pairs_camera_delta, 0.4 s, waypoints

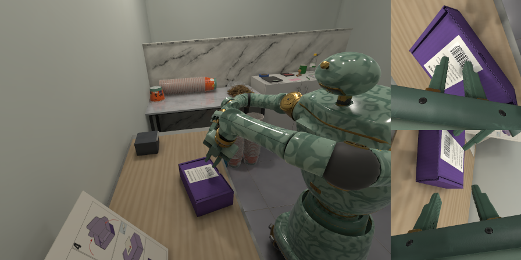R 69 38 830, -49 75 -45, -30 -63 -71, 50. L 60 120 712, -28 70 66, 76 58 -29, 24. Base. Camera 567, -6 -88 -47

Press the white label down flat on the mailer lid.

R: position x=+0 y=+0 z=+0 | L: position x=+20 y=-45 z=-63 rotation rx=-0.1 ry=+0.0 rz=+0.0 grip=+38 | base forward=+0 left=+0 turn_left=+0.0
